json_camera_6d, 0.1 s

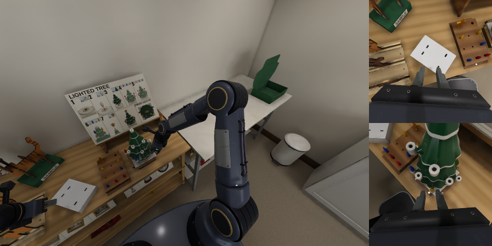R -184 151 734, -48 59 64, 6 -71 70, 26. L -553 326 517, -13 33 94, 96 -20 20, 28. Base. Camera 740, 0 -70 -71
{"right": {"position": [-0.184, 0.151, 0.734], "rotation": [-0.872, -0.378, -0.309, 0.060, -0.711, 0.700], "gripper": 0.026}, "left": {"position": [-0.553, 0.326, 0.517], "rotation": [-0.249, -0.924, 0.289, 0.960, -0.197, 0.198], "gripper": 0.028}, "base": [0.000, 0.000, 0.000]}

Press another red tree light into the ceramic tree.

{"right": {"position": [-0.185, 0.160, 0.703], "rotation": [-0.874, -0.351, -0.335, 0.017, -0.712, 0.702], "gripper": 0.029}, "left": {"position": [-0.553, 0.326, 0.517], "rotation": [-0.249, -0.924, 0.289, 0.960, -0.197, 0.197], "gripper": 0.029}, "base": [0.000, 0.000, 0.000]}
